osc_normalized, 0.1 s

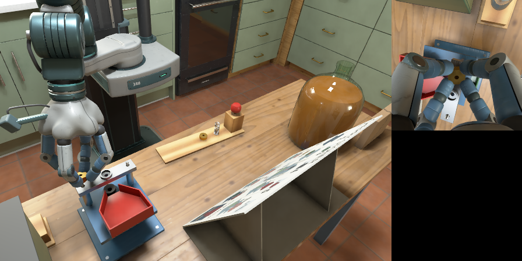R 526 -333 917, 25 -18 -95, -77 56 -31, 20, tips 0 -19 156, 19 0 156, 0 19 156, -19 0 156. Base. Camera 930 -387 1354, -57 49 -66, 62 78 5

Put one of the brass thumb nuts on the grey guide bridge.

[0.006, -0.006, -0.006, 0.011, 0.017, 0.008, 0.93, 0.000, 0.000, 0.000, 0.000, 0.000, 0.000, 0.000, 0.000, 0.000, 0.000, 0.000, 0.000, 0.000, 0.000, 0.000]
